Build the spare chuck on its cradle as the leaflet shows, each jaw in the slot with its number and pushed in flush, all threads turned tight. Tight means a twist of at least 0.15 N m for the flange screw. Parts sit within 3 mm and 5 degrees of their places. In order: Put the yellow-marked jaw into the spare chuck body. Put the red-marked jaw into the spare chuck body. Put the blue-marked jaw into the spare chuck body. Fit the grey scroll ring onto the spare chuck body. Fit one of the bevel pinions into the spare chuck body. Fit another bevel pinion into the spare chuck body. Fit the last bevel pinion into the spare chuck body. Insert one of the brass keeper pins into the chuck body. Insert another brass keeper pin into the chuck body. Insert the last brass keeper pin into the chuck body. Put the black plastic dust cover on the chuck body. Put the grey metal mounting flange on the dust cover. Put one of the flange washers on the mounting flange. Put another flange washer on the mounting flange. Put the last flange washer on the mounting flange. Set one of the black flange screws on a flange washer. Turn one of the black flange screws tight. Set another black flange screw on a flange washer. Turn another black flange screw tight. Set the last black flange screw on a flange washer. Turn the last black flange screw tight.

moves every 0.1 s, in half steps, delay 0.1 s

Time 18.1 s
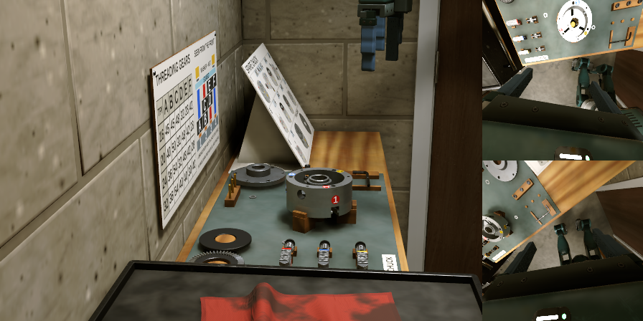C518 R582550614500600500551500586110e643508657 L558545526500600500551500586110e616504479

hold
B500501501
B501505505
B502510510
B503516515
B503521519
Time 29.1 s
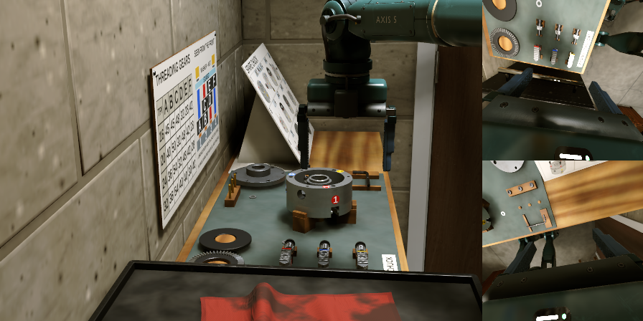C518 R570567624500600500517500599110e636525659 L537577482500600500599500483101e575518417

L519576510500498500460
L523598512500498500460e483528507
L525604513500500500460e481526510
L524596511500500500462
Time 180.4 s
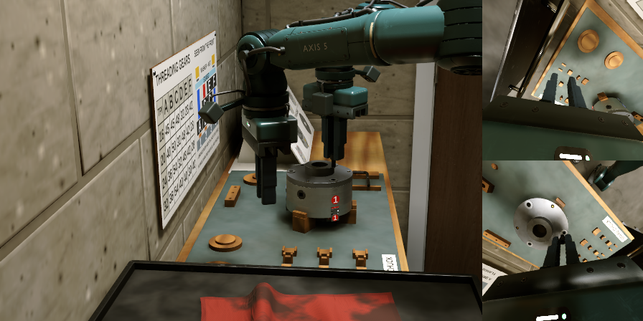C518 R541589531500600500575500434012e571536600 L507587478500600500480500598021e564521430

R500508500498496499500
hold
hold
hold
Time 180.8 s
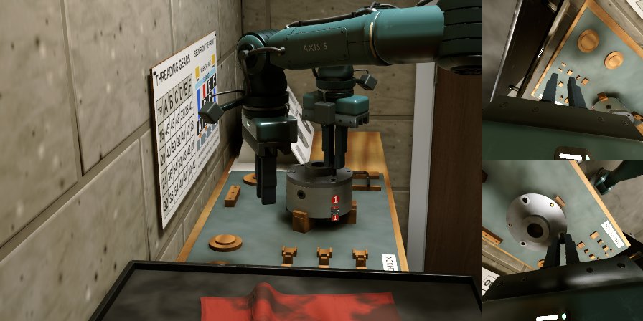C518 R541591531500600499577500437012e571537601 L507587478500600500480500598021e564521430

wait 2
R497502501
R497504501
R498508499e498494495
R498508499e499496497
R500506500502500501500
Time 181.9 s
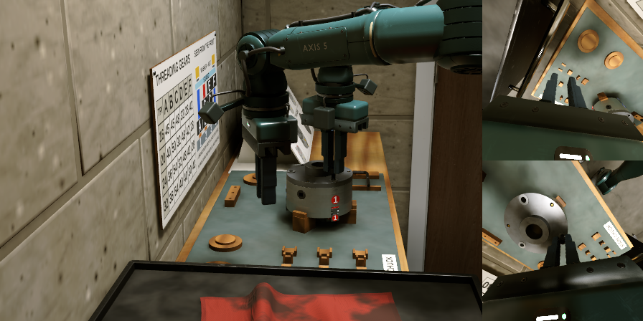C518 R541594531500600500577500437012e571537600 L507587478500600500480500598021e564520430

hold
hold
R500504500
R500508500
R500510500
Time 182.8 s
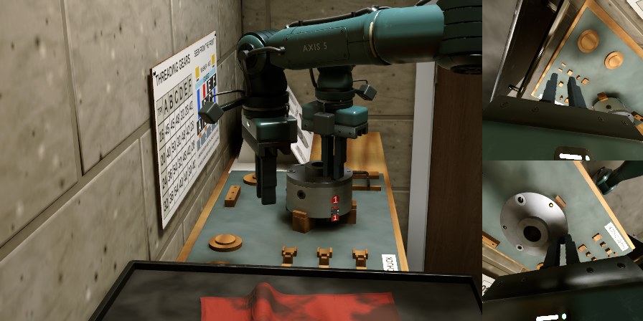C518 R541596531500600500577500437012e571539600 L507587478500600500480500598021e564520430

R500502500500598500500
R500502500500616500500e499496497
R500502500502616501500
R500504500502616501500
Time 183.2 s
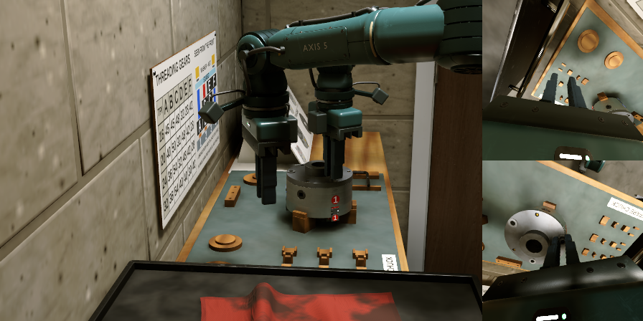C518 R541596531500600500519500402012e571538600 L507587478500600500480500598021e563520430

R500504500499618502500e500498500
R500504500499616502500
R500504500502616501500
R500504500500618500500
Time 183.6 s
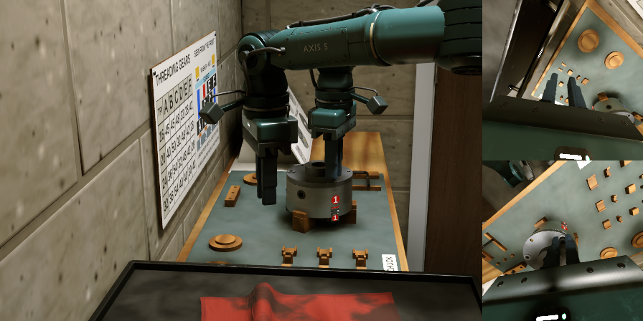C518 R541596531500600500437500422012e571538600 L507587478500600500480500598021e564521430

R500504500500618500500e500500500
R500504500500616500500
R500504500500618500500e499494497
R500504500500618500500
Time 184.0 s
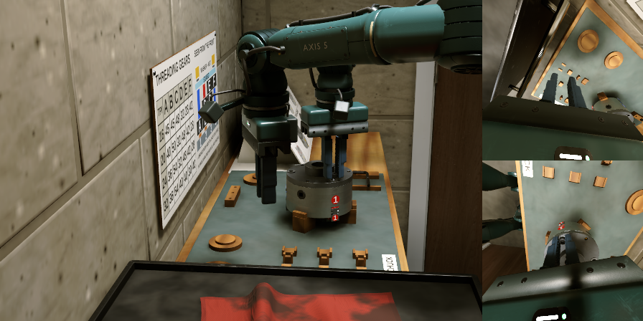C518 R541596531500600500400500500012e571537600 L507587478500600500480500598021e564521430

R500504500502616501500
R500502500502616501500
R500502500502616501500e499496497
R500502500499618502500
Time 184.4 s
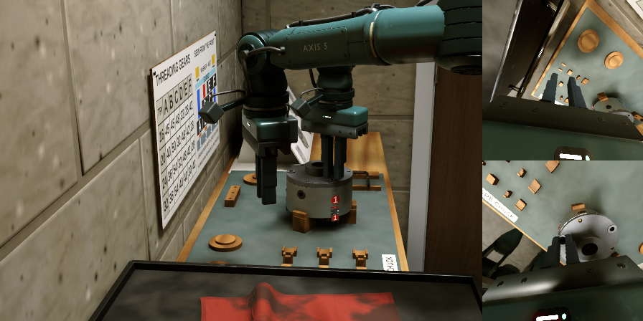C518 R541596531500600500436500577012e571537600 L507587478500600500480500598021e564520430

R500500500499618502500e500494500
R500500500500616500500
R500498500500616500500
R500498500502616501500e502490501
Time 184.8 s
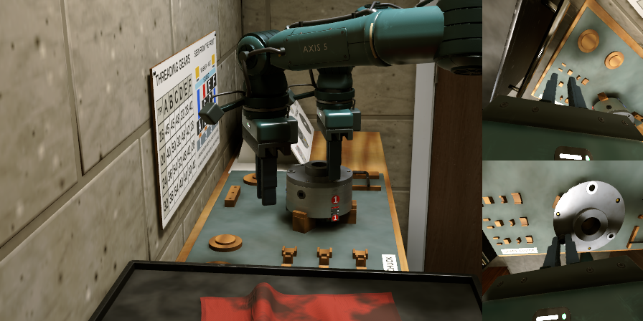C518 R541596531500600500519500598012e571537600 L507587478500600500480500598021e564521430

R500496500502616501500
R500496500501616503500
R500494500501616503500
R500494500500618500500e499490497
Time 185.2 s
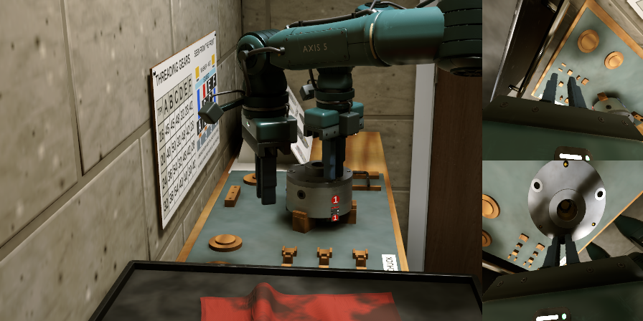C518 R541596531500600500587500549012e571536600 L507587478500600500480500598021e564521430

R500492500499610502500
R500492500499568502500
R500492500500524500500
hold
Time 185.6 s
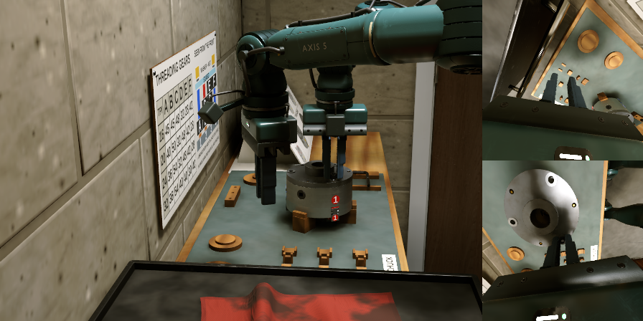C518 R541596531500600500599500487012e571535600 L507587478500600500480500598021e564520430

hold
R500496500
R500498500500500500510
R498498499500500500507
hold
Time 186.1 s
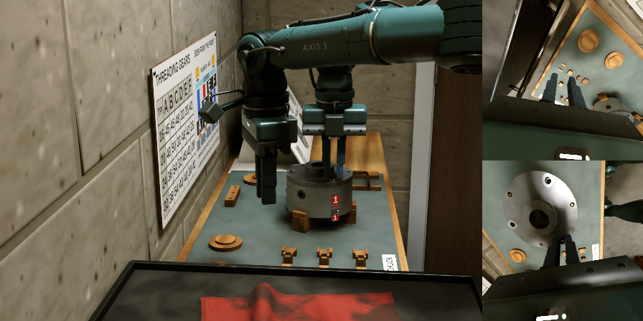C518 R541596530500600500599500487019e571535600 L507587478500600500480500598021e564520430

R502504501
R502504501500490500500
R502502501500450500500
R500500500500406500500e500502500
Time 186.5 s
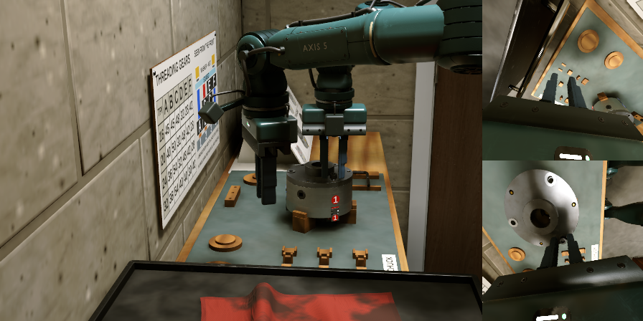C518 R541596530500600500600500503019e571535600 L507587478500600500480500598021e564520430

R500500500500384500500
R500500500501382498500
R502502501501380498500e500502500
R500500500500380500500
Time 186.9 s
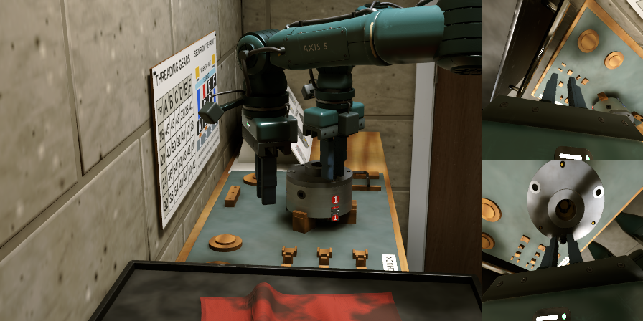C518 R541596531500600500562500579019e571536600 L507587478500600500480500598021e564521430

R500498500498380499500
R500500500501380498500e499502497
R499500502500380500500
R500500500500382500500
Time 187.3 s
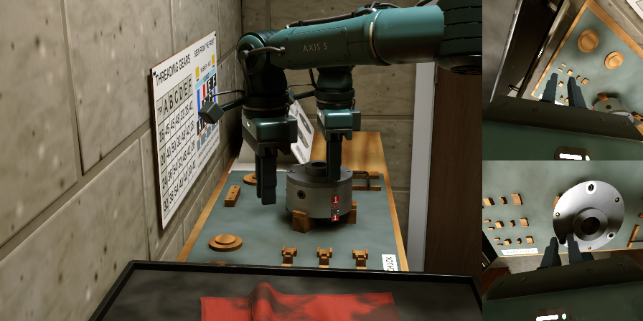C518 R541596531500600500477500597019e571537600 L507587478500600500480500598021e564521430

R500500500501380498500e499502497
R500500500501380498500
R500502500501380498500
R502502501498380499500e501502503
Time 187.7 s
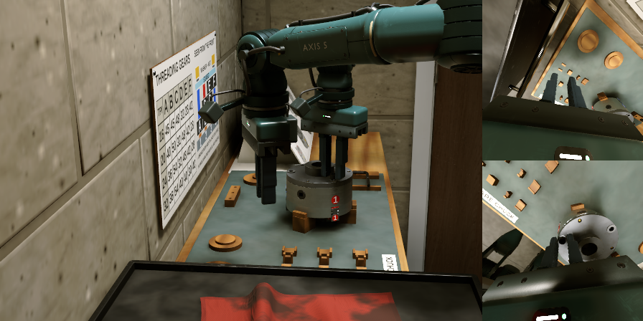C518 R541596531500600500409500542019e571538600 L507587478500600500480500598021e564520430

R500500500498382499500
R500498500500380500500
R500498500500380500500e500498500
R500500500500380500500
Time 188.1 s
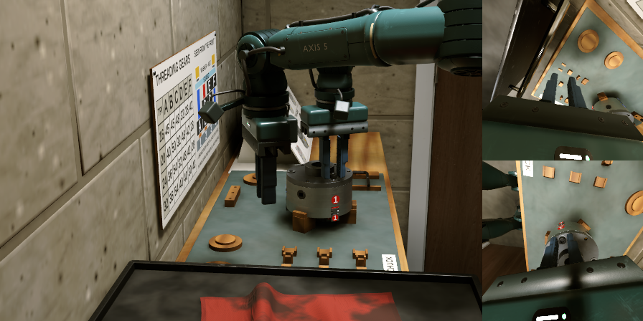C518 R541596531500600500416500446019e571538600 L507587478500600500480500598021e564521430

R500500500500380500500
R500502500501380498500e499504497
R500500500501382498500
R500500500500380500500
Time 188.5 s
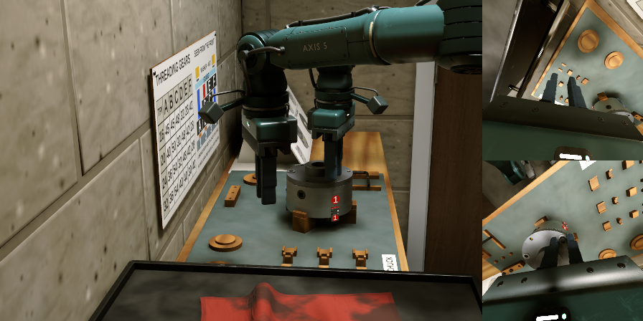C518 R541596531500600500480500402019e571539600 L507587478500600500480500598021e564520430

R500500500498380499500e500500500
R500500500498388499482
R500500500500432500500
R500500500500476500500
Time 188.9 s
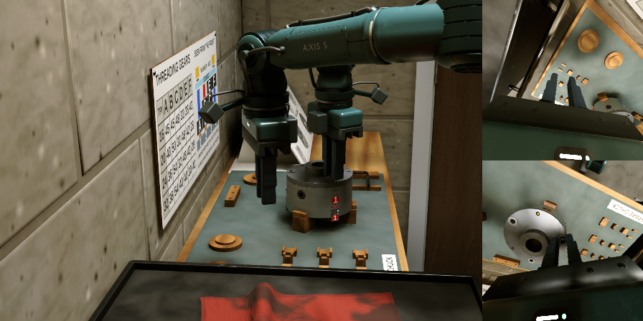C518 R541596531500600500551500414013e571539600 L507587478500600500480500598021e563520430

hold
R500500500500508500500
R500500500500550500500
R500500500500596500500e500494500 Le502500501
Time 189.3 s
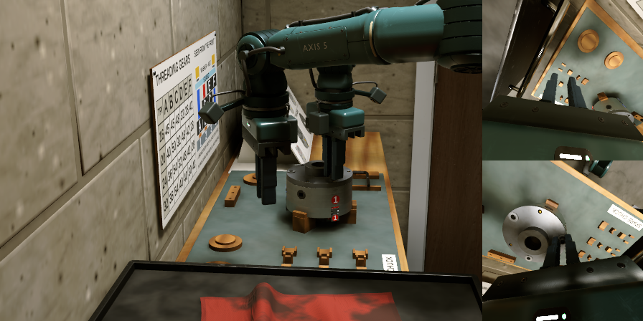C518 R541596531500600500539500408012e571539600 L507587478500600500480500598021e563520430

R500500500502616501500
R500500500502618501500
R500500500501620503500e500496500
R500500500501620503500
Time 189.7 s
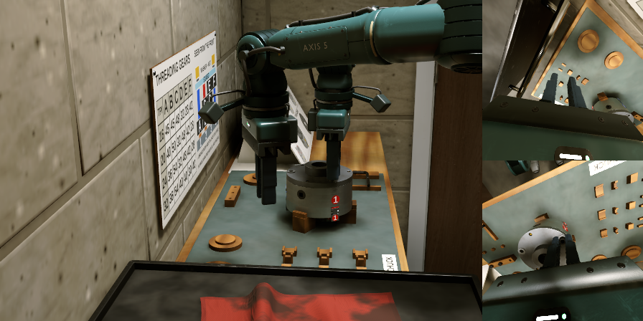C518 R541596531500600500454500411012e571538600 L507587478500600500480500598021e564520430

R500500500500620500500
R500500500500620500500e499496497
R500500500500618500500
R500500500500620500500
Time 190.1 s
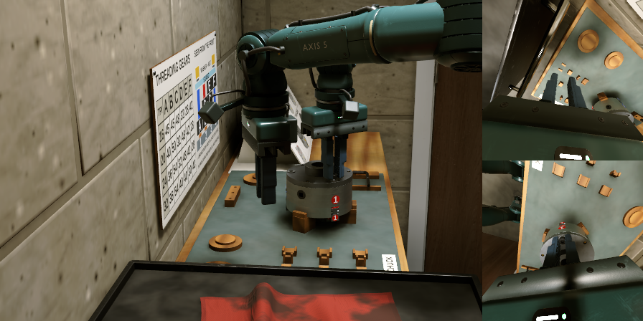C518 R541596531500600500402500481012e571538600 L507587478500600500480500598021e564520430

R500500500500620500500e499496497
R500500500501620503500
R500500500501618503500
R500500500500620500500e499496497
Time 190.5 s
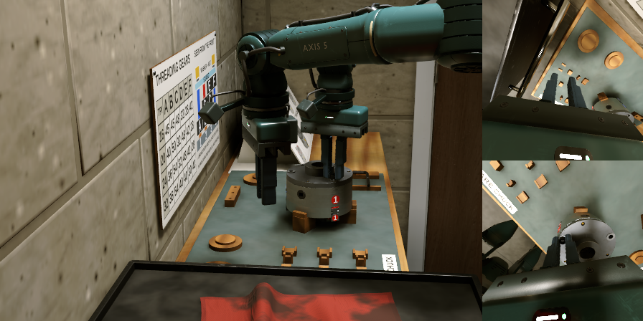C518 R541596531500600500424500565012e571538600 L507587478500600500480500598021e564520430

R500500500500620500500
R500500500499618502500
R500500500499618502500e501496503
R500500500502620501500
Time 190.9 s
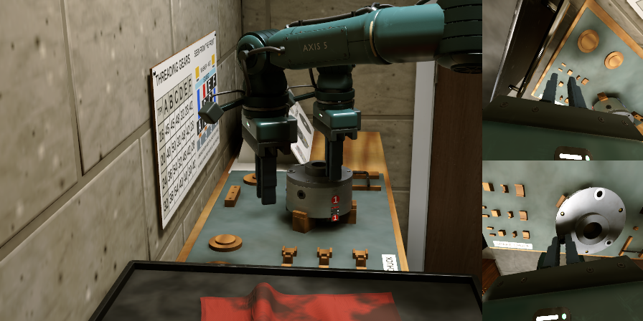C518 R541596531500600500504500600012e571537600 L507587478500600500480500598021e564520430

R500500500502620501500
R500500500500618500500e499494497
R500500500499620502500
R500500500501620503500
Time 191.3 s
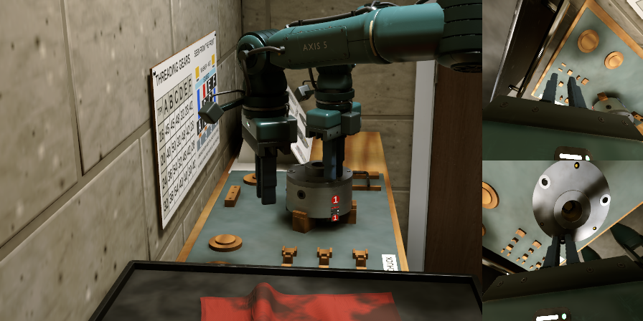C518 R541597531500600500581500559012e571536600 L507587478500600500480500598021e564520430

R500500500500618500500e499494497
R500500500500612500510
R500500500500570500506
R500500500500524500500
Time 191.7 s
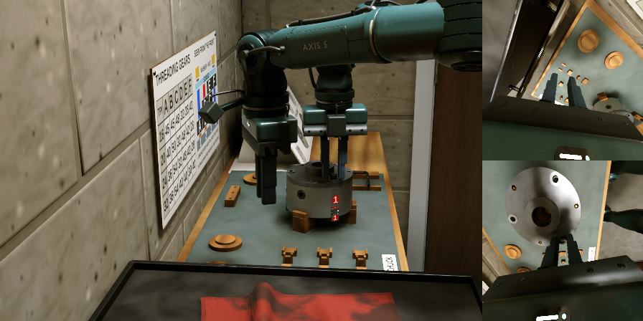C518 R541597531500600500599500489021e571535600 L507587478500600500480500598021e564520430

hold
hold
hold
R500500500500450500500
R500500500500400500500
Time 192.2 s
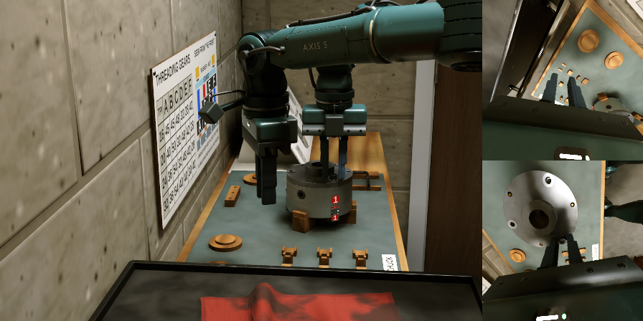C518 R541596531500600500600500502018e571535600 L507587478500600500480500598021e564520430

R500502500500384500500e500504500
R500500500500382500500
R500498500500380500500e500498500
R500500500499382497500
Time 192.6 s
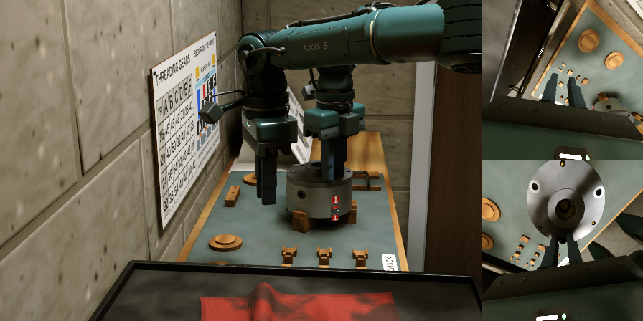C518 R541597530500600500562500579018e571536600 L507587478500600500480500598021e564520430

R500500500501380498500
R500500500500380500500e501502503
R500500500500380500500
R499500502501380498500
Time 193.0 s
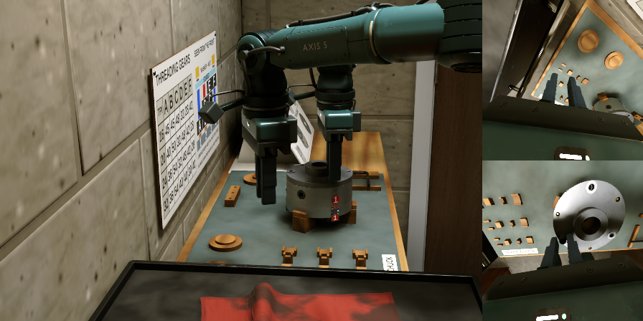C518 R541597531500600500476500597018e571537600 L507587478500600500480500598021e564520430

R500500500501380498500e499502497
R500502500498380499500
R500500500498382499500
R500500500501382498500e499500497
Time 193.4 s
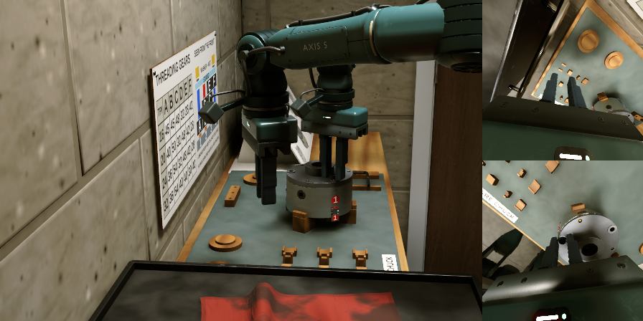C518 R541597531500600500409500542018e571538600 L507587478500600500480500598021e564520430

R500500500500380500500
R500500500500380500500
R500500500500380500500e500500500 Le502500501
R500500500500382500500 Le501510498
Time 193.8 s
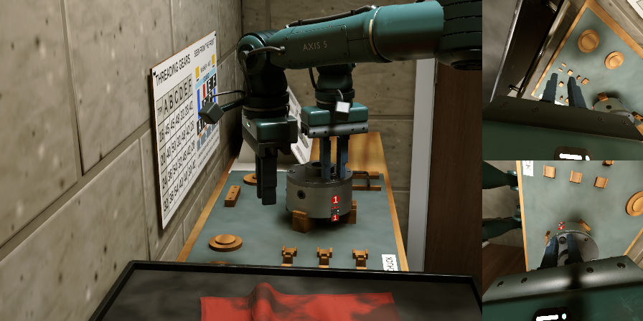C518 R541597531500600500411500455018e571538600 L507587478500600500480500598021e564519430

R500500500500380500500
R500498500501382498500
R500500500501382498500e499500497
R500502500498382499500
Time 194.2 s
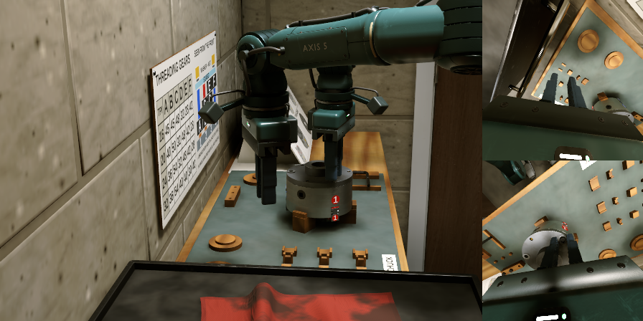C518 R541596531500600500480500402018e571539600 L507587478500600500480500598021e564520430

R500502500498382499500
R500500500500388500482e500498500 Le502500501
R500500500500430500500
R500500500500476500500
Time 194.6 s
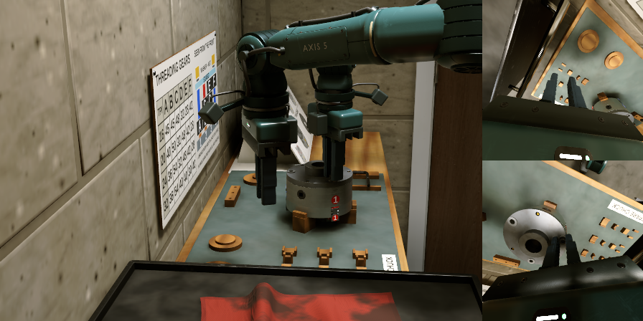C518 R541597531500600500552500415012e571539600 L507587478500600500480500598021e564520430

hold
R500500500500508500500
R500500500500550500500
R500500500500596500500
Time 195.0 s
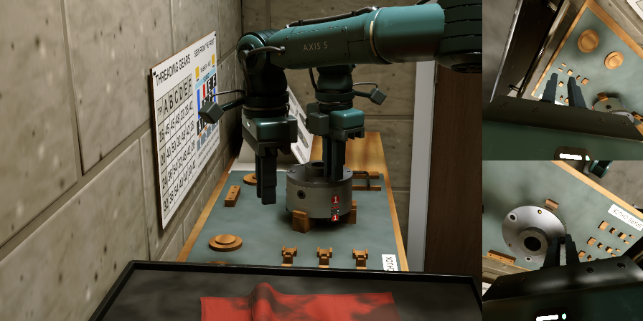C518 R541597531500600500539500408012e571539600 L507587478500600500480500598021e564520430

R500500500500616500500e499494497
R500500500502620501500
R500500500502620501500
R500500500499620502500e501498503
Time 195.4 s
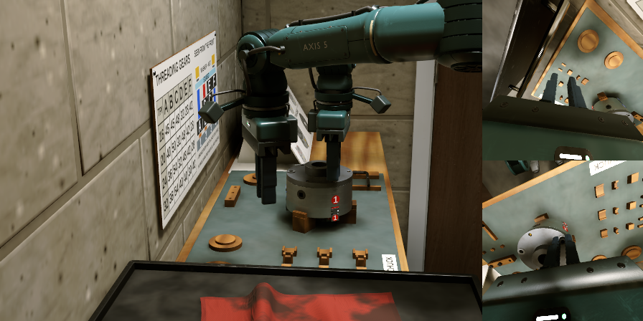C518 R541597531500600500454500411012e571539600 L507587478500600500480500598021e564520430

R500500500499620502500
R500500500502620501500
R500500500500618500500e499496497
R500500500500620500500
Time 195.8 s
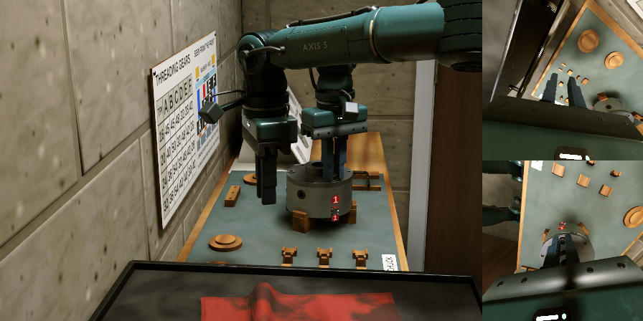C518 R541597531500600500402500481012e571538600 L507587478500600500480500598021e564520430

R500500500500620500500
R500500500502620501500e499496497
R500500500502618501500
R500500500501620503500
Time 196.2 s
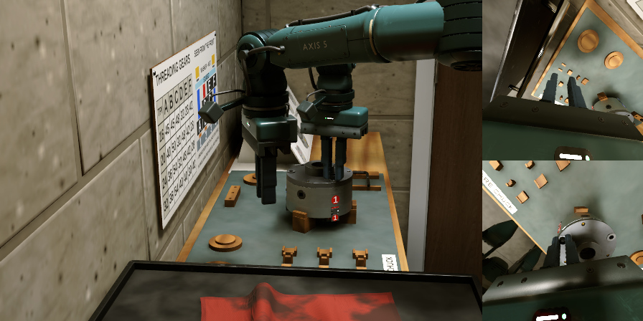C518 R541597531500600500424500565012e571538600 L507587478500600500480500598021e564519430

R500500500499620502500e500496500
R500500500500618500500
R500500500500620500500
R500500500499620502500e500494500
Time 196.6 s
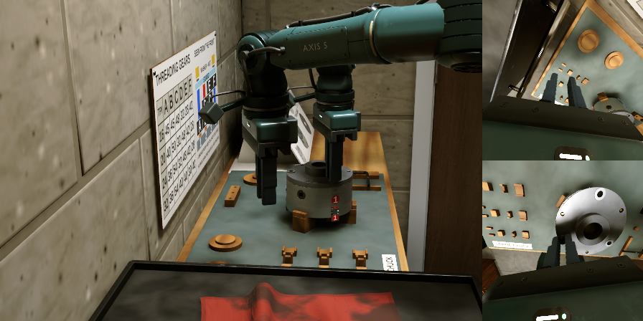C518 R541597531500600500504500600012e571538600 L507587478500600500480500598021e564520430

R500500500501618503500
R500500500502620501500
R500500500500620500500e499494497
R500500500500620500500
